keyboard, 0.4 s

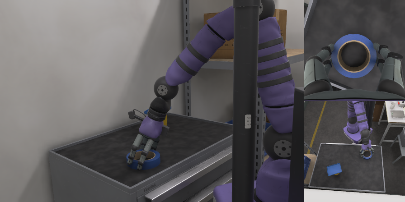R -53 403 960, -35 93 12, 32 0 95, 92, tips 19 -56 148, 18 52 147, -18 58 147, -18 -60 147. Camera 425, -1 22 98, 100 5 0

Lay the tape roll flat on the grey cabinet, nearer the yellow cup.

> a19 r36 w27 e2 x15 middle 0 1 0
